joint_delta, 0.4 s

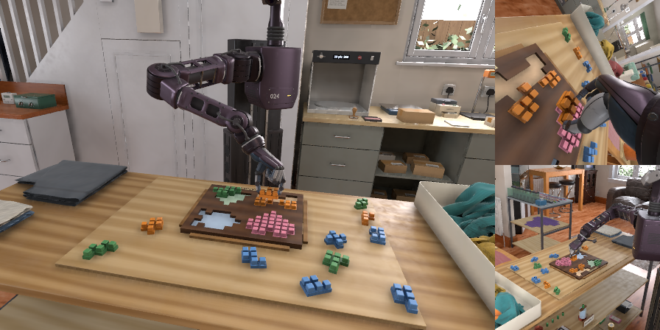R joints 76 70 -100 116 60 -34 -1, 461 -222 93, 21 -15 -97, 58 81 0, 30, tips 12 9 104, 12 66 105, 6 38 53, -9 35 47, -18 35 43. Torso joints 705. Base. Camera 1087 -582 444, -85 39 -36, 41 91 3

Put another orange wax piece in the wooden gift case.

R430418518621255390767485t501513498i501487498m500500500r500500500l501499501 T498 B500500500
